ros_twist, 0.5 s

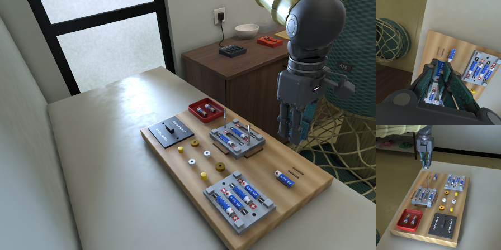R 649 265 148, 1 0 -100, 98 19 1, 13. Camera 982 591 504, -22 -77 -60, -93 35 -11

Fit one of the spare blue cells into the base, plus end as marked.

twist: {linear: {x: 0.036, y: -0.220, z: 0.009}, angular: {x: 0.00, y: 0.00, z: 0.00}}
gripper: {position: 0.008}
